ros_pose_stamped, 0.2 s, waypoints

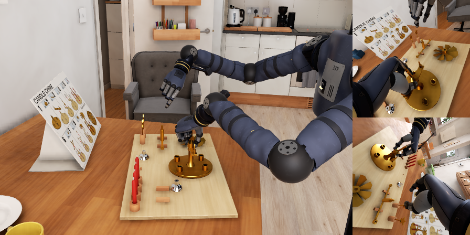R 626 -236 185, 43 3 -90, 9 99 8, 19, tips 15 23 124, 16 70 125, 7 43 75, -10 40 66, -21 39 59. L 542 -36 110, -8 -26 -96, -85 52 -7, 8, tips 16 -30 124, 15 -63 126, 7 -44 66, -10 -40 58, -21 -41 53. Base. Camera 582 1019 592, 1 -94 -35, -100 -1 1
right_pose: {position: {x: 0.6265, y: -0.2359, z: 0.1854}, orientation: {x: 0.051, y: 0.974, z: 0.028, w: 0.219}}
right_gripper: {position: 0.0185}
right_thumb: {thumb_x: 0.0151, thumb_y: 0.0233, thumb_z: 0.1243}
right_index: {index_x: 0.0155, index_y: 0.0704, index_z: 0.1251}
right_middle: {middle_x: 0.0065, middle_y: 0.0432, middle_z: 0.0747}
right_ring: {ring_x: -0.0096, ring_y: 0.0402, ring_z: 0.0656}
right_little: {little_x: -0.0209, little_y: 0.0390, little_z: 0.0592}
left_pose: {position: {x: 0.5419, y: -0.0360, z: 0.1102}, orientation: {x: 0.481, y: -0.866, z: 0.094, w: 0.101}}
left_gripper: {position: 0.0083}
left_thumb: {thumb_x: 0.0157, thumb_y: -0.0302, thumb_z: 0.1242}
left_index: {index_x: 0.0151, index_y: -0.0630, index_z: 0.1259}
left_middle: {middle_x: 0.0065, middle_y: -0.0441, middle_z: 0.0664}
left_ring: {ring_x: -0.0096, ring_y: -0.0403, ring_z: 0.0583}
left_little: {little_x: -0.0215, little_y: -0.0405, little_z: 0.0531}
base: {forward: 0.0000, left: 0.0000, turn_left: 0.000}

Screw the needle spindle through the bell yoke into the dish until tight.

right_pose: {position: {x: 0.6264, y: -0.2362, z: 0.1856}, orientation: {x: 0.051, y: 0.974, z: 0.028, w: 0.219}}
right_gripper: {position: 0.0187}
right_thumb: {thumb_x: 0.0153, thumb_y: 0.0230, thumb_z: 0.1243}
right_index: {index_x: 0.0155, index_y: 0.0705, index_z: 0.1251}
right_middle: {middle_x: 0.0065, middle_y: 0.0432, middle_z: 0.0748}
right_ring: {ring_x: -0.0097, ring_y: 0.0403, ring_z: 0.0655}
right_little: {little_x: -0.0206, little_y: 0.0391, little_z: 0.0591}
left_pose: {position: {x: 0.5418, y: -0.0364, z: 0.1090}, orientation: {x: 0.319, y: -0.937, z: 0.076, w: 0.118}}
left_gripper: {position: 0.0000}
left_thumb: {thumb_x: 0.0168, thumb_y: -0.0424, thumb_z: 0.1206}
left_index: {index_x: 0.0173, index_y: -0.0492, index_z: 0.1218}
left_middle: {middle_x: 0.0065, middle_y: -0.0441, middle_z: 0.0635}
left_ring: {ring_x: -0.0097, ring_y: -0.0408, ring_z: 0.0573}
left_little: {little_x: -0.0213, little_y: -0.0410, little_z: 0.0520}
